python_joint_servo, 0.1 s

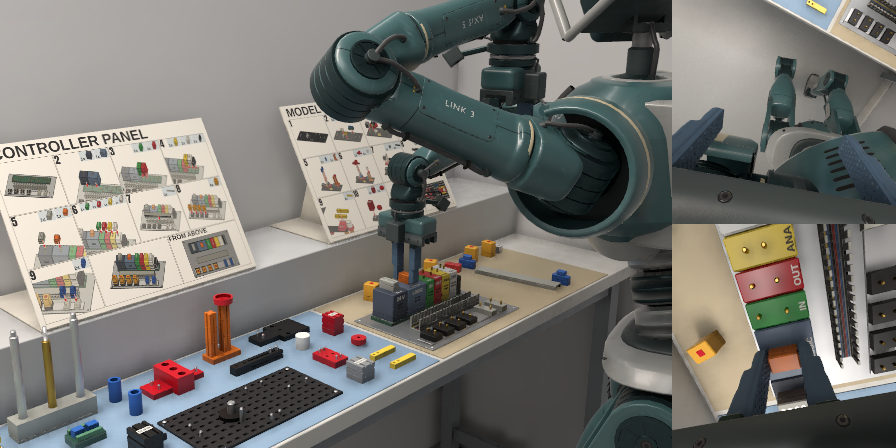R joints 85 29 -102 97 -96 76 -8, 451 -97 883, 0 0 -100, -98 22 0, 28. L joints 119 43 -56 140 -34 103 -70, 165 154 1196, 0 0 -100, 0 -100 0, 110. Torso joints 421. Base. Camera -240 1248 1416, 52 -81 -28, -84 -54 0
right.servo_j([1.477, 0.502, -1.782, 1.689, -1.684, 1.329, -0.144])
right.gripper.move(0.028)
left.servo_j([2.069, 0.756, -0.983, 2.436, -0.600, 1.799, -1.220])
left.gripper.move(0.110)
torso.move(0.421)
base.move(0.000, 0.000, 0.000)

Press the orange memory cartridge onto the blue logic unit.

right.servo_j([1.481, 0.505, -1.780, 1.692, -1.679, 1.333, -0.145])
right.gripper.move(0.040)
left.servo_j([2.066, 0.757, -0.984, 2.438, -0.602, 1.799, -1.221])
